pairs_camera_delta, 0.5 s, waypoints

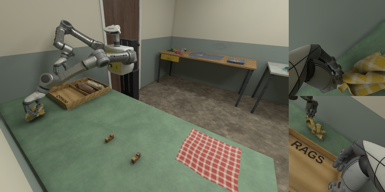R -727 -191 1159, 5 90 43, -57 38 -73, 35, tips 14 26 134, 24 76 135, 7 76 136, -11 77 132. L -695 104 826, -10 90 42, 69 -24 68, 0, tips 19 -49 131, 27 -61 136, 6 -52 132, -12 -54 132. Base. Camera 1410, 3 -87 -50

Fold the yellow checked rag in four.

R: position x=-9 y=+1 z=-29 rotation rx=-8.3 ry=+2.8 rz=-7.0 grip=+5 thumb thumb_x=+0 thumb_y=-3 thumb_z=+0 index index_x=+0 index_y=+2 index_z=+0 middle middle_x=+0 middle_y=+1 middle_z=+0 ring ring_x=+0 ring_y=+2 ring_z=-1 | L: position x=+12 y=-95 z=-35 rotation rx=-1.7 ry=-1.8 rz=+1.5 thumb thumb_x=+2 thumb_y=-22 thumb_z=-11 index index_x=-6 index_y=+21 index_z=-8 middle middle_x=+0 middle_y=+3 middle_z=-1 ring ring_x=+0 ring_y=+2 ring_z=+0
